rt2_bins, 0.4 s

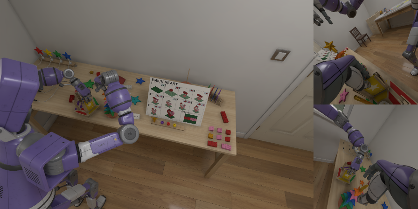R 514 -72 1086, 3 8 -100, 37 92 8, 54, tips 15 12 125, 24 81 126, 7 81 125, -10 40 66. L 518 122 868, -3 -8 -100, 14 99 -8, 2, tips 15 -37 125, 24 -53 126, 7 -54 126, -10 -43 55. Base. Camera 5 -656 1909, 54 24 -80, 43 -90 2

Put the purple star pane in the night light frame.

0 128 128 128 128 128 128 111 128 128 128 128 128 128 128 128 128 128 128 128 128 128 128 128 128 128 222 128 131 128 128 122 128 128 123 128 128 129 131 128 128 128
